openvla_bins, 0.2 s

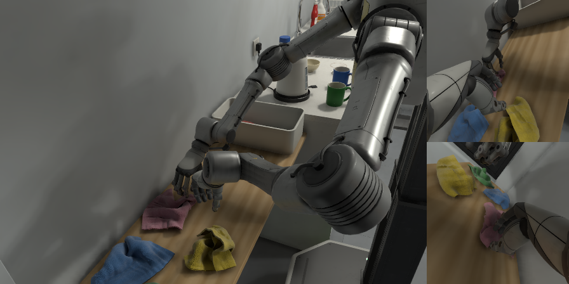R -87 174 1177, -11 90 42, -56 29 -77, 28, tips 15 29 135, 25 72 136, 7 73 135, -11 73 131. L -6 177 977, 6 84 54, 47 45 -76, 35, tips 14 -25 134, 25 -76 135, 7 -76 135, -11 -76 132. Camera 818, -6 -84 -54

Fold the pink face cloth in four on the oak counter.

129 131 131 128 128 128 68 128 128 128 128 128 128 128 128 128 128 128 128 128 128 128 128 128 128 86 128 128 128 128 128 128 128 128 128 128 128 128
